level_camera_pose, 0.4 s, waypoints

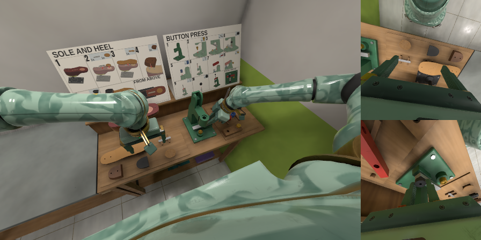R 161 525 380, -40 91 9, -20 1 -98, 27. L -121 420 189, 0 100 0, -94 1 -35, 110. Base. Camera 601, 0 81 59, 100 0 0
R540631345460591509480501402027 L470605297500600500406501465110 B500500500

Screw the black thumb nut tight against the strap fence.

R540631345467591526438500422042
